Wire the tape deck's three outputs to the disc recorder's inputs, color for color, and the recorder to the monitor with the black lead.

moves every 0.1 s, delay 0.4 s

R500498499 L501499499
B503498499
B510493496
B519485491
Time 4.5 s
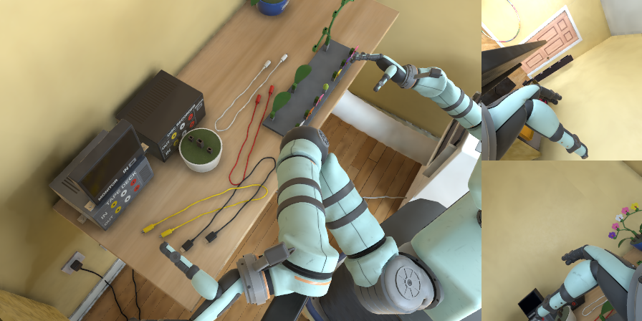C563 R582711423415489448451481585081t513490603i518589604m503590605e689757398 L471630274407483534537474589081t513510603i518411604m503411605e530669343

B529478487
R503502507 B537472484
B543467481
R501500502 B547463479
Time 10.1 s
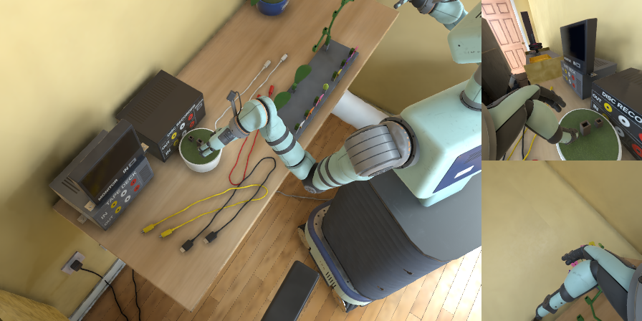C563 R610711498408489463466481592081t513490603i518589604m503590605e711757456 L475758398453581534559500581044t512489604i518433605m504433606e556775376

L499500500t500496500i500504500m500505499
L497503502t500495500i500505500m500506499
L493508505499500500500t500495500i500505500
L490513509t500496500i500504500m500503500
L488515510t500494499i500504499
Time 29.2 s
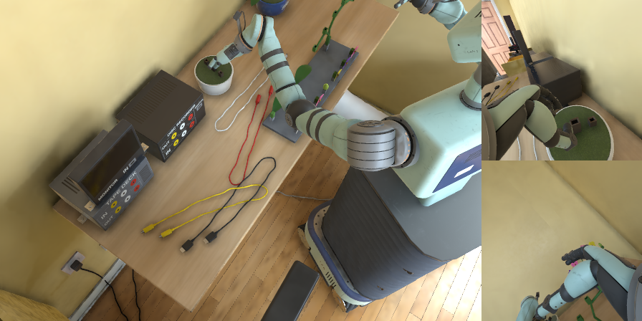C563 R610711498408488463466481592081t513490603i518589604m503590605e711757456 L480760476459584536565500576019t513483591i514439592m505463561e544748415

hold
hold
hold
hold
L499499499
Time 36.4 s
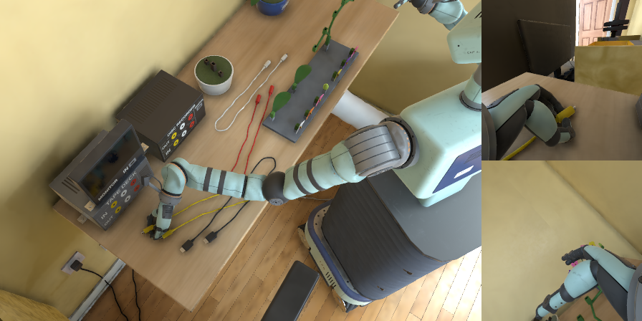C563 R610711498408489463466481592081t513490603i518589604m503590605e711757456 L431793343438577483474500596005t515475591i515451592m505464562e525761362

L501492500t500495499i501505498m500500497
L501484500t500496498m500500497
L501477499
L501477499m500500497
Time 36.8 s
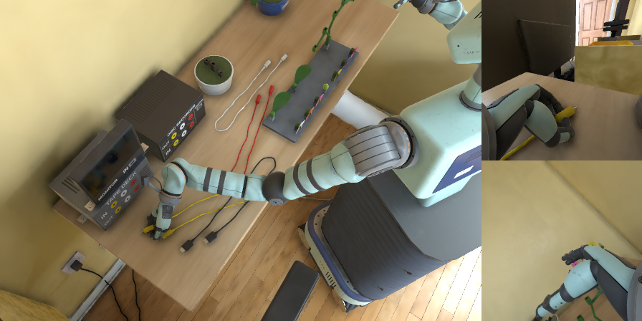C563 R610711498408489463466481592081t513490603i518589604m503590605e711757456 L431793343438577483474500596004t515475590i515452591m505464560e525761362

L501481500t501497499
L501489500
Lm500499498
L500498499
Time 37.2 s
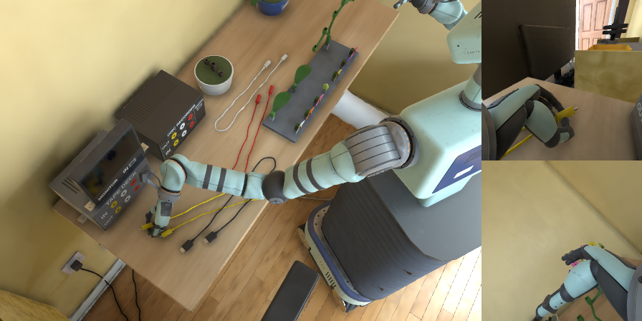C563 R610711498408489463466481592081t513490603i518589604m503590605e711757456 L431786343438577483474500596004t514474590i516452592m505464557e525761363

hold
hold
L504496504500502500500
L507495509500505500500
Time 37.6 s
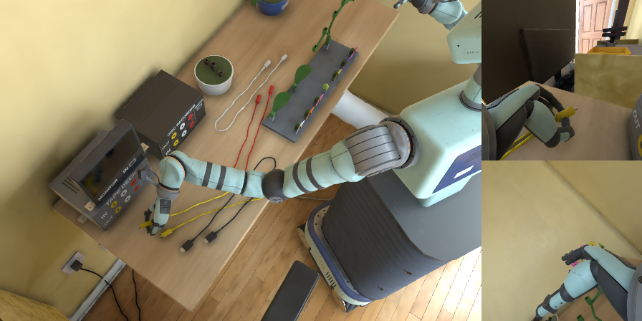C563 R610711498408489463466481592081t513490603i518589604m503590605e711757456 L431783343438577483474500596004t515474590i515452592m505463554e525761364

L511493517500509500500
L515491524500513499500
L518490530500516499500t500496499e521514499
L519491534500517499500i501506497e521513498
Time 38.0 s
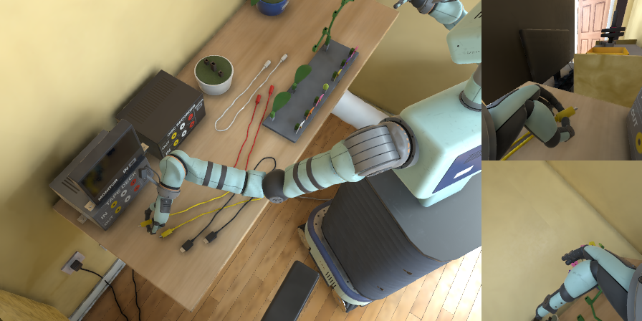C563 R610711498408489463466481592081t513490603i518589604m503590605e711757456 L432782345438577484476500597004t515474590i515452592m505463554e526761364

L520493536500518499500t500494498i501507496m500500499e521512499
L520495537500519499500t501493497i501508496e521511499
L520498537500519499500t501492497e519510498
L520501537500518499500i502509495e518508496
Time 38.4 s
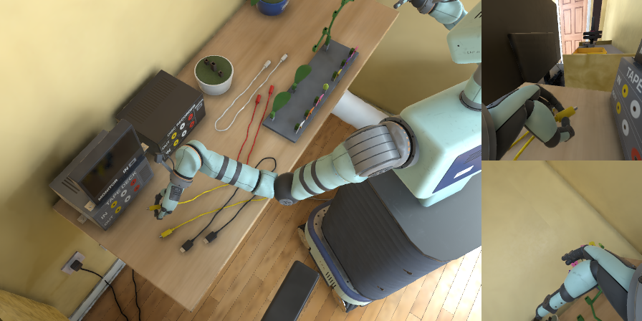C563 R610711498408489463466481592081t513490603i518589604m503590605e711757456 L438779357437577497497501600004t515474590i515452592m505463554e533767364

L519503537500519499500t502491497
L519504537500519499500t502490496i502510494
L519507538500519499500
L518509537500518499500
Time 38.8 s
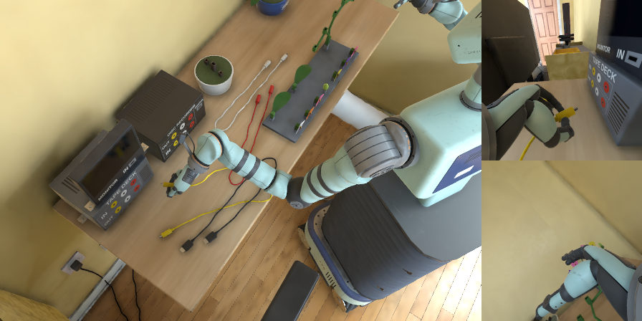C563 R610711498408489463466481592081t513490603i518589604m503590605e711757456 L447778374439578515525501597004t514474590i515452592m505463553e543772363

L513510534500516499500e504502492
L507510530500514500500
L499507524500510500500
L494504518501506500500
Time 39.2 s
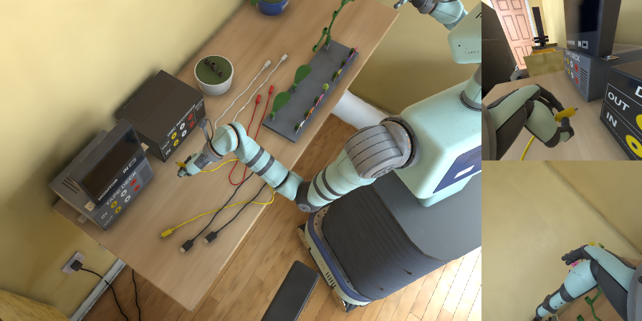C563 R610711498408489463466481592081t513490603i518589604m503590605e711757456 L456780391447579530551501586003t515474590i515453592m505463553e550774361

L493502511t501492497i501509495
L495500505t501495499i501506497
L497498501t501496499i501505497
hold
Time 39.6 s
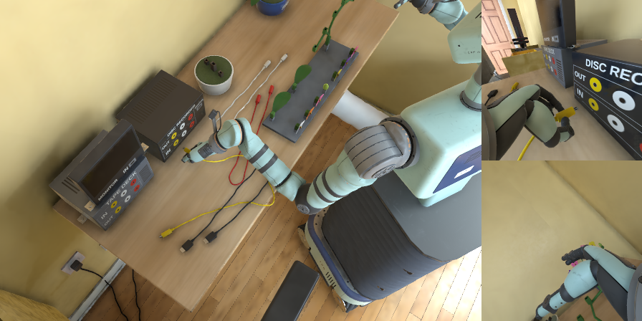C563 R610711498408489463466481592081t513490603i518589604m503590605e711757456 L458785404453579539565502576003t515474590i515452592m505463553e550775360

hold
Lm500500501
L500499500
L497500501499502499500
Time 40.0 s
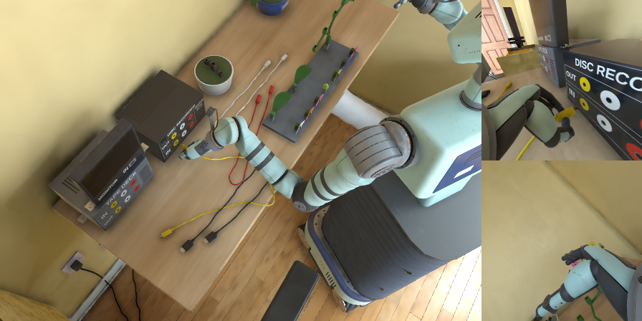C563 R610711498408489463466481592081t513490603i518589604m503590605e711757456 L456785406454579540566501575004t515474591i515452592m505463553e548774361

L494500502
L493500503
L494499503500501500500
L496498503
L497498502
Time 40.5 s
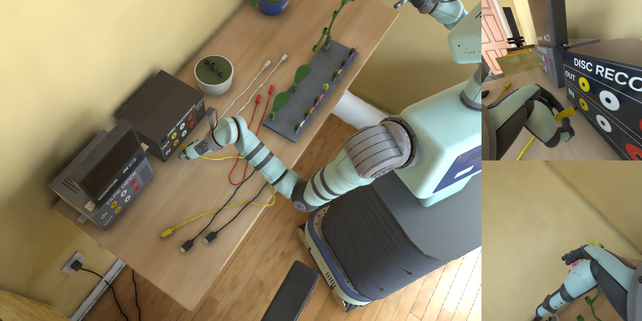C563 R610711498408489463466481592081t513490603i518589604m503590605e711757456 L455785407455580540567501574004t515474591i515452592m505463553e547773361

L497498502
L497499502t501495498
Lt501494498i501507497
Lt502493498m500500499
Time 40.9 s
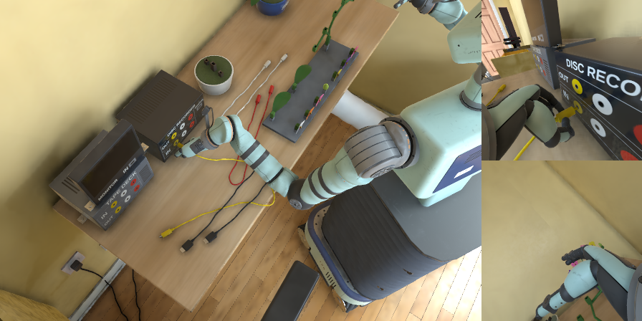C563 R610711498408489463466481592081t513490603i518589604m503590605e711757456 L452786409456580540568501573004t515474591i515452592m505463553e544772363

Lt502492497i501508496
Lt503491497i502509495
Lt503488495i503512493
Lt504482491i504517488m500500501
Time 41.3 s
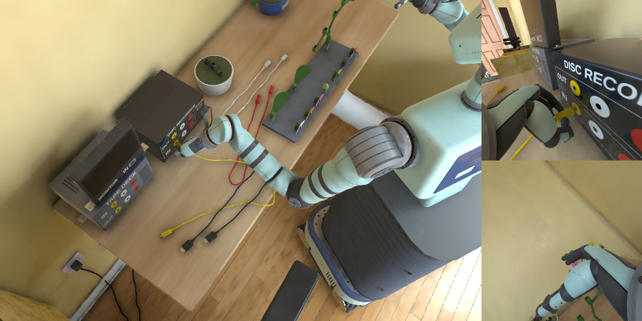C563 R610711498408488463466481592081t513490603i518589604m503590605e711757456 L452786409455580540568501573004t514474590i515452591m505463554e543772363

Lt504480489i505519486
L499499503
L499498504t504481490i505520485m500500499
L498498505t504481491
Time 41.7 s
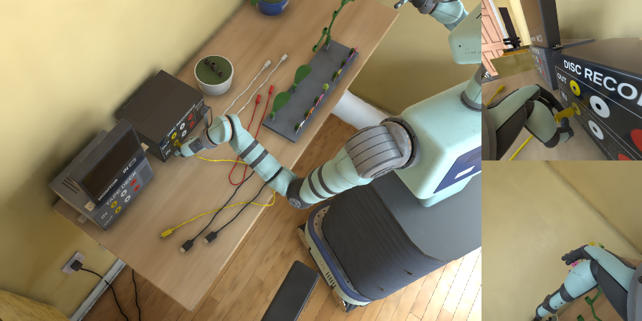C563 R610711498408488463466481592081t513490603i518589604m503590605e711757456 L452786409455580540568501573004t514474590i515452592m505463553e543772363

L497499506
L497499506
L496498506
L495498507
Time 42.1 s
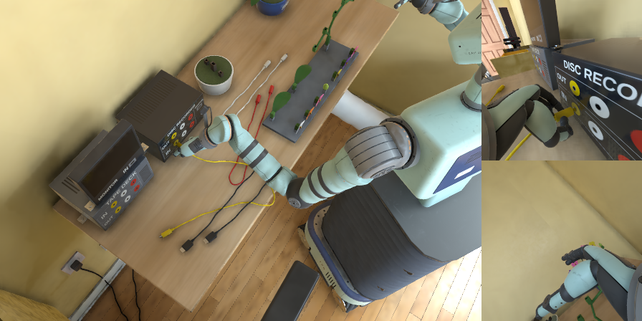C563 R610711497408489463466481592081t513490603i518589604m503590605e711757456 L452786409455580540568501573002t514472589i515452592m505463553e543772364

L495498507t504482490i505520486
L494498508e493496502
hold
L495499507
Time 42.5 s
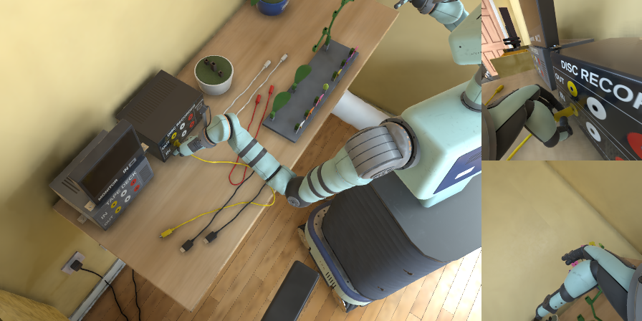C563 R610711497408489463466481592081t513490603i518589604m503590605e711757456 L451786410455580540568501573002t513472589i515452592m505463552e543772364

hold
hold
L496498508500496500500
L496498510500492500500
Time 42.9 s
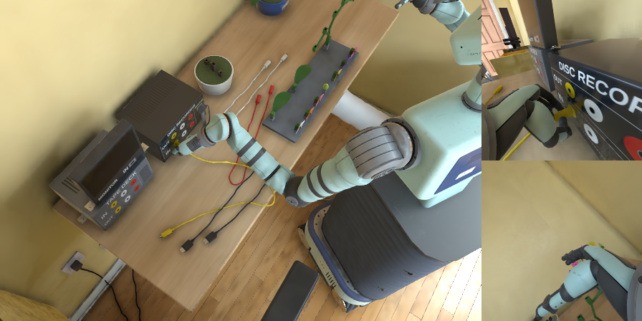C563 R611711497408488463466481592081t513490603i518589604m503590605e711757456 L450786410455580540568501573002t512472589i515452592m505463552e541771364

L496498510500492500500
L496498510500493500500
L494498510
hold
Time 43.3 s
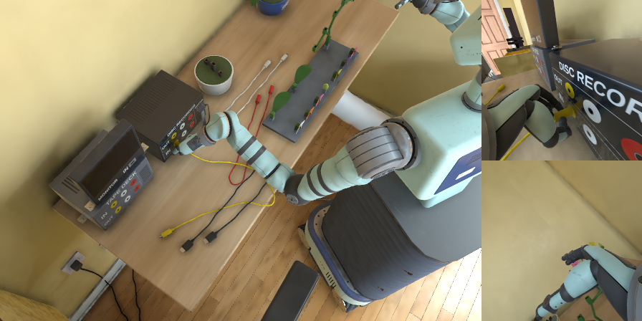C563 R611711497408488463466481592081t513490603i518589604m503590605e711757456 L450786410453580538564502577002t512471589i515451592m505463552e542771366

hold
hold
L497499504t505487494i504517490
L500499500t501495498i501507497
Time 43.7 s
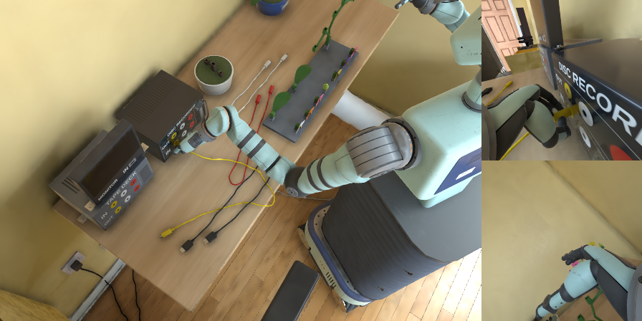C563 R611711497408488463466481592081t513490603i518589604m503590605e711757456 L450786411450580533557502582001t511471588i515451592m505463552e542770372

L501499500500500499500t500501500i500500501
Li500499500
Lt500502500i500499500
L501499500t500503500i500499499
L502496498t499507502i499494499m500500502
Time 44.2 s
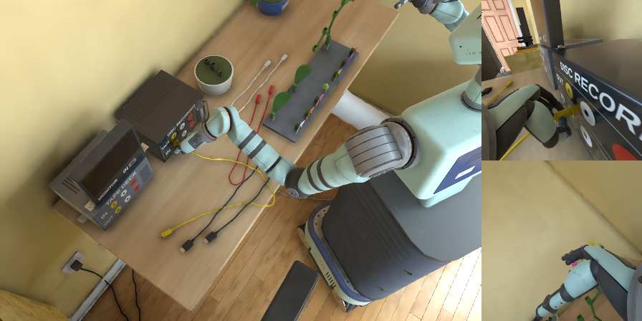C563 R610711498408489463466481592081t513490603i518589604m503590605e711757456 L450785411450580534557501582002t512471588i515450593m505463552e543771371

L504493497t501510501i499489498m500500505
L508487495t502507502m500500506
L512482492i499496500m500500505e505503496
L517480488m500500505
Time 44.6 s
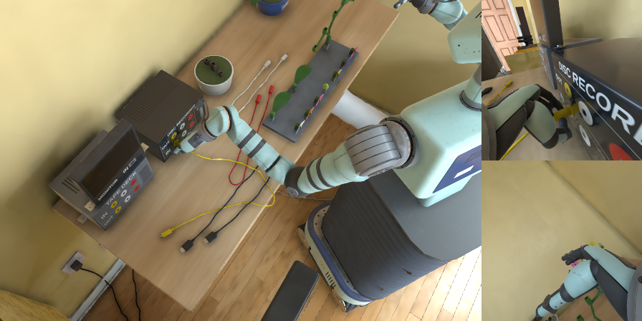C563 R610711498408489463466481592081t513490603i518589604m503590605e711757456 L450785411451580534557501582006t511474588i515447593m505463552e543771372

L521480486t501500500m500501504
L518484487i500501500
L513489491
L507495495
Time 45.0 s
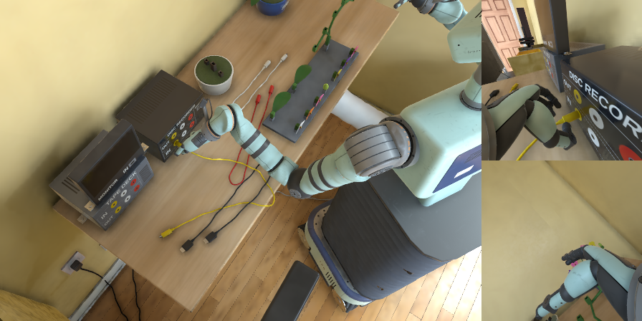C563 R610711498408488463466481592081t513490603i518589604m503590605e711757456 L454780408451580534557501582019t513482590i514438592m505463559e545772371

hold
hold
hold
hold
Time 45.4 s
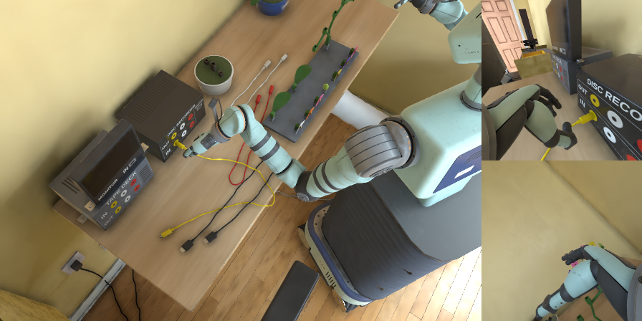C563 R610711498408488463466481592081t513490603i518589604m503590605e711757456 L461774404451580534557501582018t513482590i514439592m505464562e550774369

hold
L500495496500498501500
L500492491500495501500
L499488484500491500500
L498483477501488500500
L498481472501485501500
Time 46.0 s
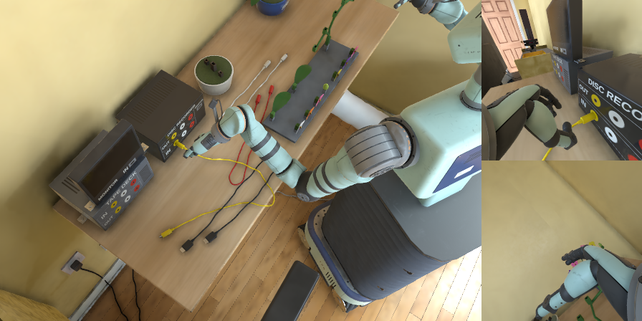C563 R610711498408488463466481592081t513490603i518589604m503590605e711757456 L461774403450580533557501582018t513482590i514439592m505464562e550774369

L498482469500483501500e493496510
L497485467500481501500e491495508
L497489467500481501500
L497494467500481501500
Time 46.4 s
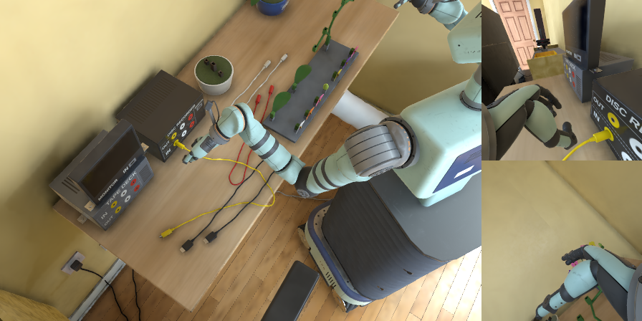C563 R610711498408489463466481592081t513490603i518589604m503590605e711757456 L460768395445580526544501590018t513482590i514439592m505464562e550774373

L496498467500481502500
L496502468500482502500
L496505468500482501500
L496510467500481501500e491497498
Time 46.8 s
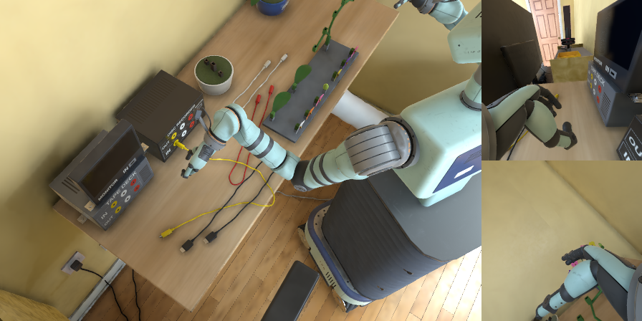C563 R610711498408489463466481592081t513490603i518589604m503590605e711757456 L458763381439579511518500598018t513482590i514439592m505464562e547772377

L496515468500481501500e491497495
L496519468499482501500
L496522468499482501500
L497522471500484501500
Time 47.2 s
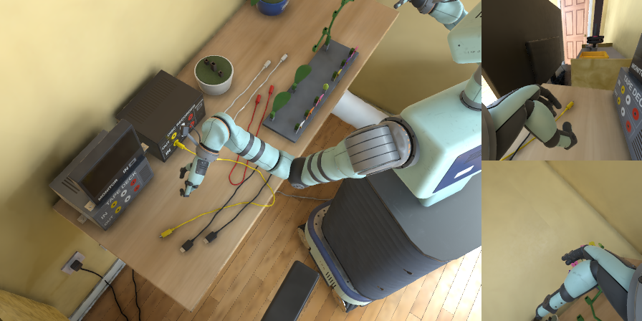C563 R610711498408489463466481592081t513490603i518589604m503590605e711757456 L456765366437578494490500599018t513482590i514439592m505464562e544770378

L497520476500487501500e493495504
L499515483500490500500e494495508
L500509490500494500500e496497506
L500503495
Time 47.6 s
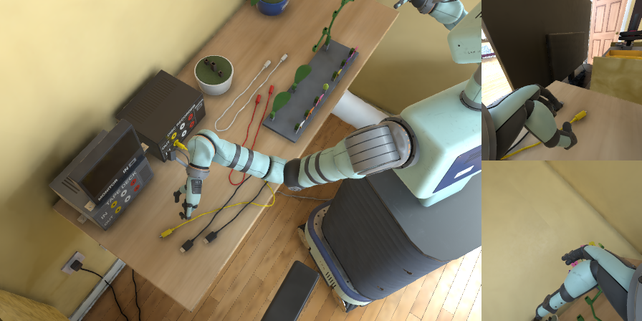C563 R610711498408489463466481592081t513490603i518589604m503590605e711757456 L454775351441577476463500593018t513482590i514439592m505464562e541769376

hold
hold
hold
L496504497500498500500
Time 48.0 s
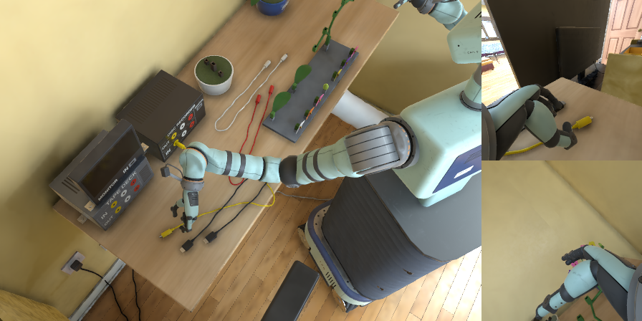C563 R610711498408489463466481592081t513490603i518589604m503590605e711757456 L453781345444576468451500587018t513482590i514439592m505464562e538767378

L491509493500497500500e490494501
L487514491500497500500e487491501
L485517490500497500500
L488515492
L493512494501499500500
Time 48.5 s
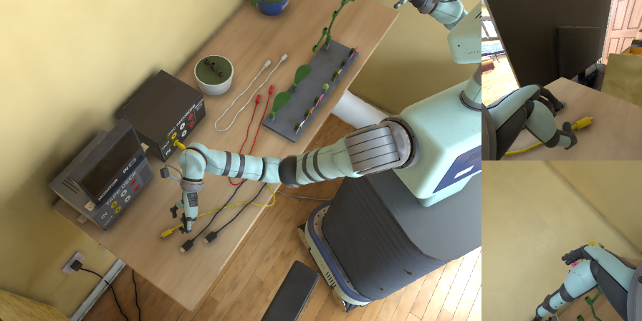C563 R610711498408489463466481592081t513490603i518589604m503590605e711757456 L452782344444576468450500587018t513482590i514439592m505464562e537767378

L497508497
L500504499
L501501499
hold
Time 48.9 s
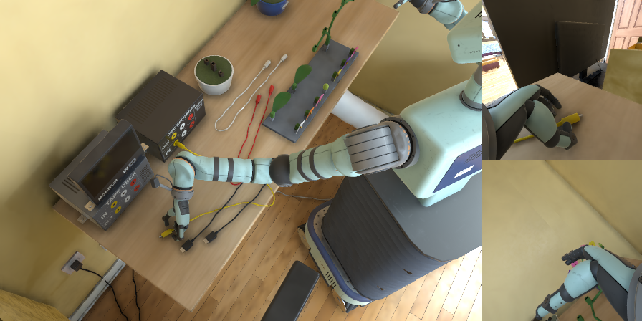C563 R610711498408489463466481592081t513490603i518589604m503590605e711757456 L446790340446577465446501584018t513482590i514439592m505464562e531763376

hold
hold
Lt501495500i501505500
hold
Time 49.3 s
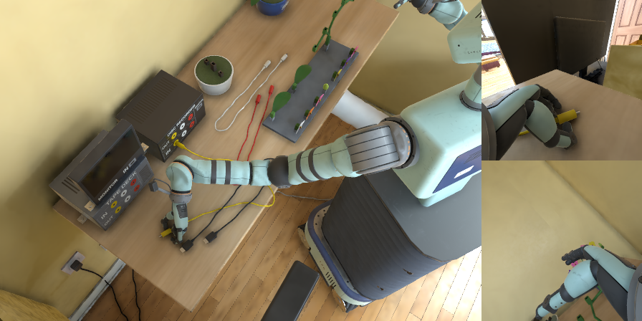C563 R610711498408489463466481592081t513490603i518589604m503590605e711757456 L445793339446577465446500584018t513482590i514439592m505464562e530762375

Li501505500
Li500505500
Lt500501500i500505500
Lt499504500i500505500
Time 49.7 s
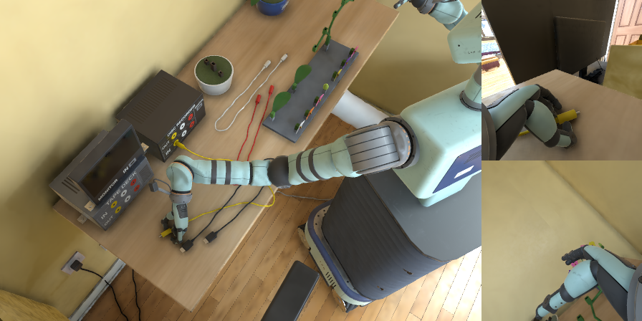C563 R610711498408489463466481592081t513490603i518589604m503590605e711757456 L445793339446577465446500584015t514480590i514442592m505464562e530762375

Li501505500
Li501505500
Lt500501500i501505500
Li500505500
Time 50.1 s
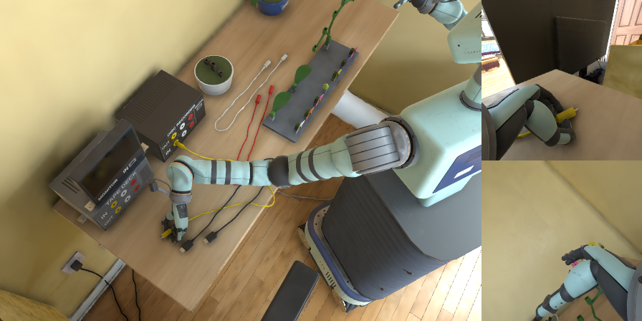C563 R610711498408489463466481592081t513490603i518589604m503590605e711757456 L445793339446577466446500584010t514478590i515448592m505464562e530762375

Li500505499
Lt500496499i500503498
Lt501492498i501505496m500500498
Lt501494499i501503498m500500497
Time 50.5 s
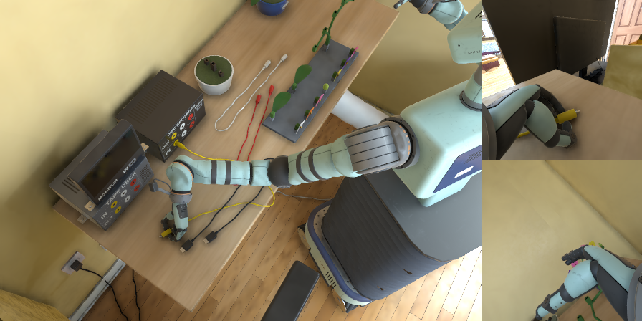C563 R610711498408489463466481592081t513490603i518589604m503590605e711757456 L445793339446577466446500584010t514481590i516453592m505464562e530762375

L500497499t501495499i501505498
L500494499t500496498i501506497m500500497
L501488500i501508496m500500497
L501480500
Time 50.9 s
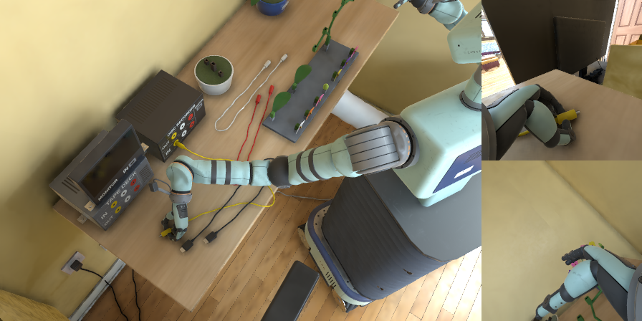C563 R610711498408489463466481592081t513490603i518589604m503590605e711757456 L445793339446577466446500584005t514477590i516456591m505464561e530762375

L501477499i502508495m500500497
L501480499t500496498
L501486500m500500497
L501492500i499509494
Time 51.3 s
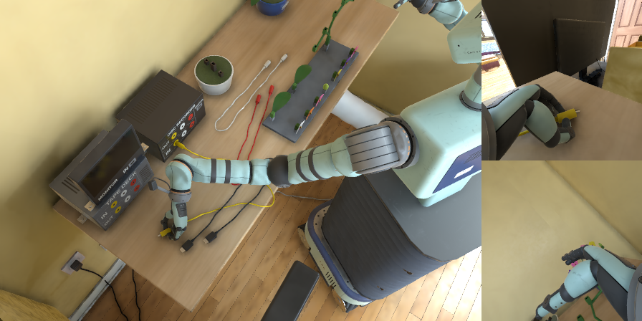C563 R610711498408489463466481592081t513490603i518589604m503590605e711757456 L445789340446577466446500584004t515476591i516455592m506464557e530762376

L501497499m500499498
Lt501496497
hold
hold
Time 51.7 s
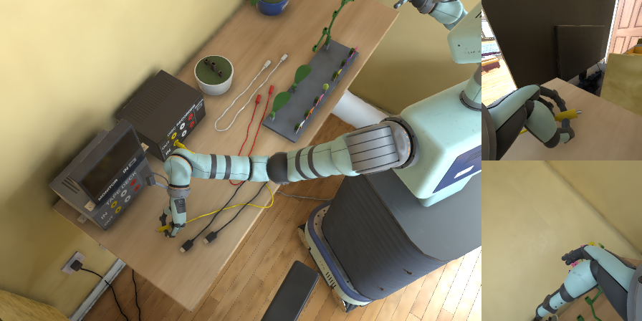C563 R610711498408489463466481592081t513490603i518589604m503590605e711757456 L445782340446577466446500584004t514475591i519455592m506464554e529761378

L499495500500502500500t501495497
L497491500500505500500
L495485500500509500500i500510494
L493480501500512499500t502495496
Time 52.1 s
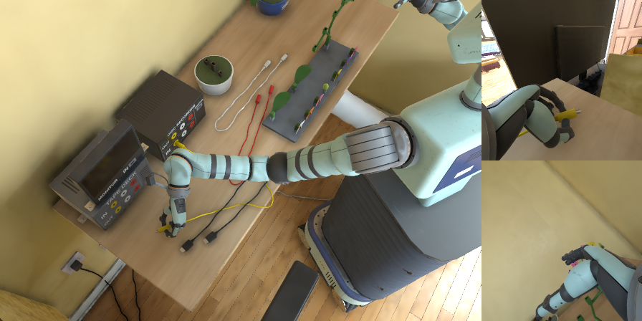C563 R610711498408489463466481592081t513490603i518589604m503590605e711757456 L445782339446577466446500584004t514475591i518455592m506463553e529761378

L490477500501515499500
L488478500501518499500e499503484
L488482501500519498500t500495497
L488488502500519498500
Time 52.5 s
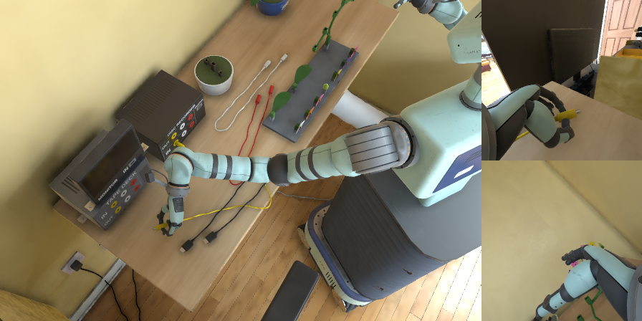C563 R610711498408489463466481592081t513490603i518589604m503590605e711757456 L443778340443577471455500589004t514475591i517455592m506463553e529762377

L487494502501519499500
L486498502501519499500
L486503502500519498500
L487507501500519498500
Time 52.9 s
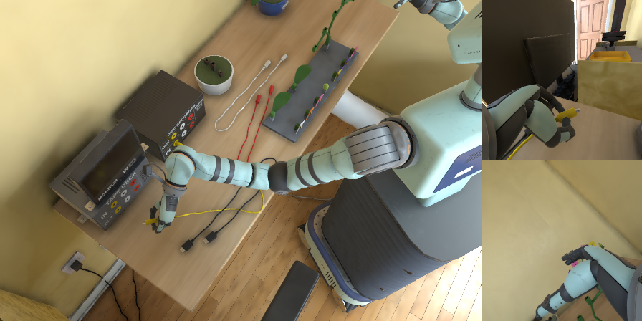C563 R610711498408489463466481592081t513490603i518589604m503590605e711757456 L437770341440579487480501598004t516475591i516454592m506463553e529763371

L487513501501519499500e502501473
L486519502500518499500
L485522502500517499500
L485523504500516499500
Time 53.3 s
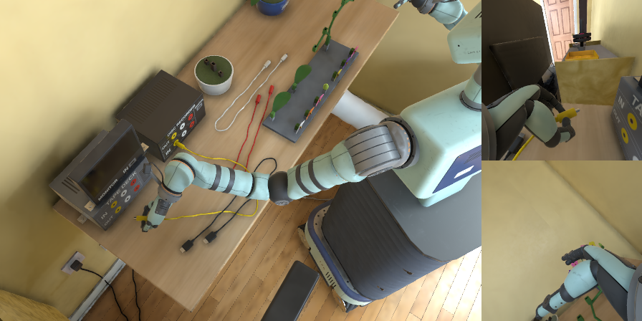C563 R610711498408489463466481592081t513490603i518589604m503590605e711757456 L431771343441581505509501600004t516475591i516454592m506463553e528763363

L486518505500512499500
L488513505501508499500
L491507505501504500500
L494502504
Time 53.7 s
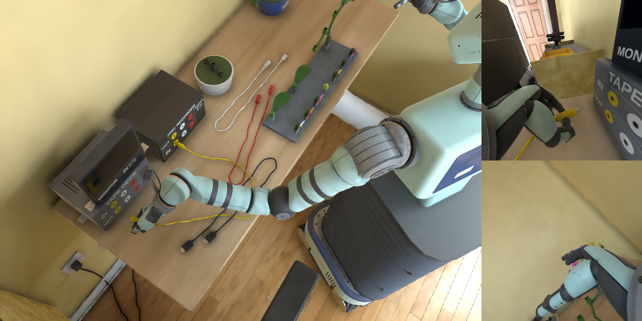C563 R610711498408489463466481592081t513490603i518589604m503590605e711757456 L424780345446582520535501594004t516475591i516454592m506463553e529763352

L497499502
hold
hold
hold
